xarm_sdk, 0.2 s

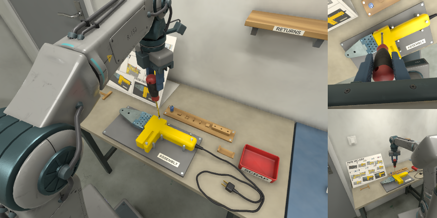R 481 114 223, 0 0 -100, -15 -99 0, 32. Camera 192 -193 567, 49 46 -74, 67 -74 -3
arm.set_servo_cartesian([480.7, 114.1, 223.3, -179.8, 0.2, -8.9])
arm.set_gripper_position(249)

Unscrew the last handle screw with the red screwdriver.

arm.set_servo_cartesian([480.7, 114.7, 231.5, -180.0, 0.1, -27.1])
arm.set_gripper_position(177)
